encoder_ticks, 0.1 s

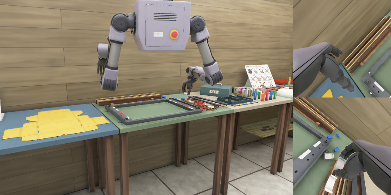R joints -6 26 104 33 -58 -11, 461 -370 94, 4 1 -100, 96 26 4, 40, tips 14 20 124, 23 74 125, 5 75 125, -12 41 57, -27 39 52. L joints 1 11 133 9 -96 8, 430 300 255, 0 0 -100, -100 0 0, 96, tips 15 12 123, 26 -105 124, 5 -106 125, -16 -106 122, -40 -102 103. Torso joints 731. Base. Camera -1239 349 462, 95 -21 -22, -21 -98 0
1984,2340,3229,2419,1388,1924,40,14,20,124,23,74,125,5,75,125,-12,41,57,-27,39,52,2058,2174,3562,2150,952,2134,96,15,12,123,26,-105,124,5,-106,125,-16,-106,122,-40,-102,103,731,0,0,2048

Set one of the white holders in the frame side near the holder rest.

2027,2221,3226,2319,1335,1900,25,20,64,106,21,51,118,5,52,117,-11,41,56,-27,39,52,2058,2174,3562,2151,952,2135,96,15,12,123,26,-105,124,5,-106,125,-16,-106,122,-40,-102,103,731,0,0,2048
